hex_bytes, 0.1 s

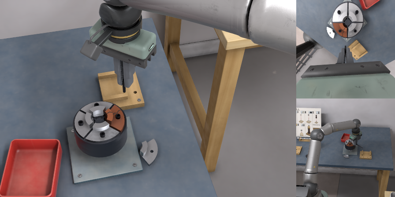R -40 620 567, 1 100 -1, -89 2 45, 4. Camera 768, 1 77 64, 100 -1 0

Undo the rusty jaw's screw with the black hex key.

87D7AB7A47F4800A34FF2
